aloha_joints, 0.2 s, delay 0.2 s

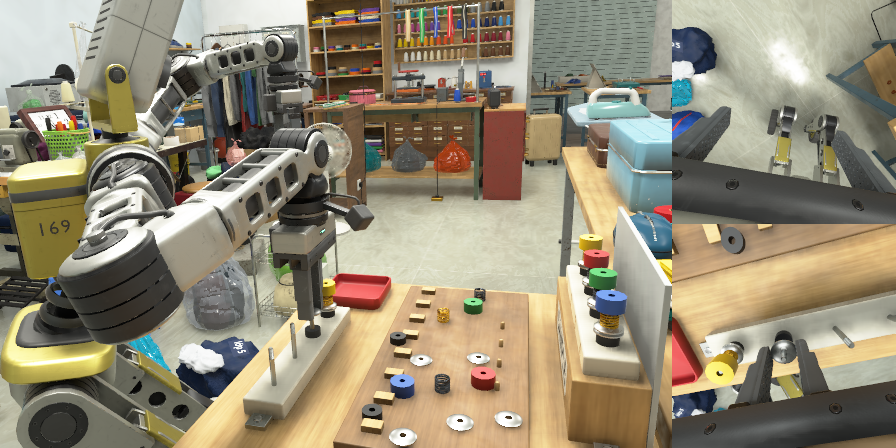R joints 110 100 -93 139 -79 104 -99, 248 -354 66, 0 0 -100, -65 -76 0, 26. L joints 135 43 -110 99 123 -98 52, 404 199 212, 0 0 -100, 0 -100 0, 110. Torso joints 281. Base. Camera 32 -1014 377, 35 89 -27, 92 -38 -6
[2.359, 0.758, -1.920, 1.730, 2.151, -1.703, 0.911, 1.00, 1.919, 1.738, -1.618, 2.417, -1.384, 1.809, -1.732, 0.24, 0.281, 0.000, 0.000, 0.000]

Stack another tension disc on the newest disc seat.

[2.359, 0.758, -1.920, 1.730, 2.151, -1.703, 0.911, 1.00, 1.898, 1.747, -1.634, 2.424, -1.411, 1.783, -1.738, 0.00, 0.281, 0.000, 0.000, 0.000]
